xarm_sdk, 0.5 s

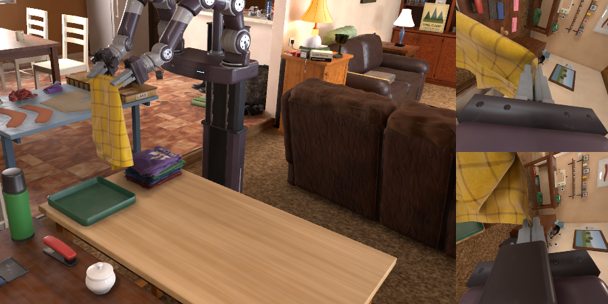R 649 -37 1294, 88 23 -41, 42 -1 91, 5. L 651 91 1291, 90 -16 -41, 41 -1 91, 7. Base. Camera 1645 1269 1711, -75 -52 -40, -58 81 5
right.set_servo_cartesian([649.0, -36.9, 1293.6, 114.1, -5.9, 101.9])
right.set_gripper_position(50)
left.set_servo_cartesian([651.4, 90.5, 1291.2, 114.0, 3.3, 81.3])
left.set_gripper_position(62)
base.move(0.0, 0.0, 0.0)

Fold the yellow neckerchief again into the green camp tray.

right.set_servo_cartesian([649.4, -36.4, 1294.5, 114.1, -5.9, 101.9])
right.set_gripper_position(4)
left.set_servo_cartesian([651.4, 90.2, 1292.3, 113.6, 3.3, 81.3])
left.set_gripper_position(61)
base.move(0.0, -0.1, 0.0)
